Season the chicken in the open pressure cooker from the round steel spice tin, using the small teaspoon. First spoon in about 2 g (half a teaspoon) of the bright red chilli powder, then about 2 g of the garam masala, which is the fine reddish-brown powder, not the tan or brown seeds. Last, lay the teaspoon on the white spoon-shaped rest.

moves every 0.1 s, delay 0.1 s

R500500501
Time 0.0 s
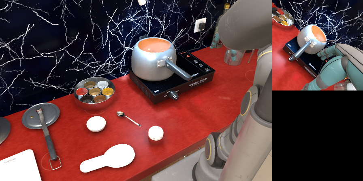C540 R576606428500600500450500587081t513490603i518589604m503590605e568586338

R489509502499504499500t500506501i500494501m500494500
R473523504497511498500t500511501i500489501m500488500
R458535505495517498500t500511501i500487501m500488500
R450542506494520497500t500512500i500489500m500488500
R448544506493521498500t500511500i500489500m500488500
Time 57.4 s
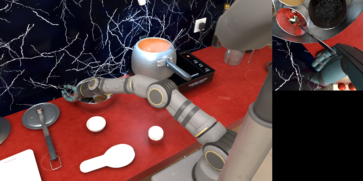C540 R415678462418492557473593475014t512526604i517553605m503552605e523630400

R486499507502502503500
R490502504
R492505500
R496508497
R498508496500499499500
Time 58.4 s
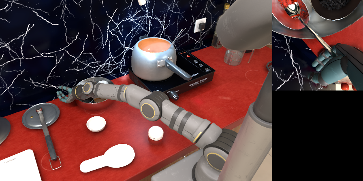C540 R410680463419489558471593477014t512526604i517553605m503552605e517642397

hold
hold
hold
hold
hold
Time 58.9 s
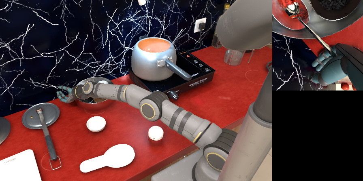C540 R410680463419489558471593476014t512526604i517553605m503552605e517642397

hold
hold
hold
hold
R508503497499499498500
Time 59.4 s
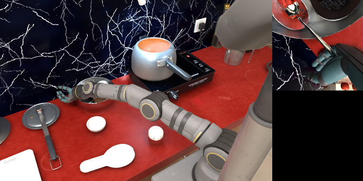C540 R410680463419489558471593476014t512526604i517553605m503552605e517642397

R516507493498499497500
R523510492497498495500
R526512492497498495500
R526510493497498495500
R524508493497498495500
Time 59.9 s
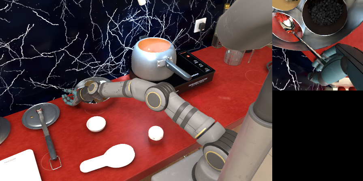C540 R417684461418495556476593473014t512526604i517553605m503552605e521634400

R520505495498498496500
R515503496498499496500
R510501499
R505500499
hold
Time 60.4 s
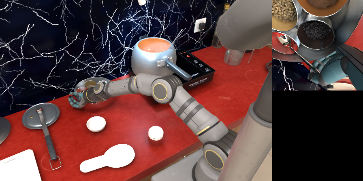C540 R423686459417501555481594470014t512526604i517553605m503552605e526627402

hold
hold
hold
hold
hold
